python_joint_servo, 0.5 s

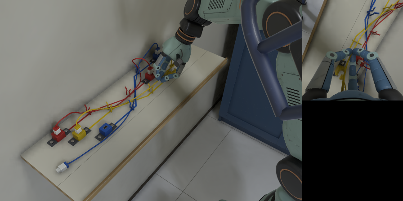R joints 29 8 101 37 60 -45, 468 -124 58, 29 33 -90, 96 -8 28, 2, tips 0 -9 147, 7 4 146, -8 5 147. Torso joints 112. Base. Camera 65 558 728, 39 -60 -70, -84 -55 0
arm.servo_j([0.505, 0.134, 1.759, 0.646, 1.046, -0.793])
arm.gripper.move(0.002)
arm.move_thumb(0.000, -0.009, 0.147)
arm.move_index(0.007, 0.004, 0.146)
arm.move_middle(-0.008, 0.005, 0.147)
torso.move(0.112)
base.move(0.000, 0.000, 0.000)

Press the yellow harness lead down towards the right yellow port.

arm.servo_j([0.524, 0.112, 1.911, 0.759, 0.887, -0.788])
arm.gripper.move(0.000)
arm.move_thumb(0.000, -0.007, 0.145)
arm.move_index(0.007, 0.003, 0.146)
arm.move_middle(-0.005, 0.003, 0.146)
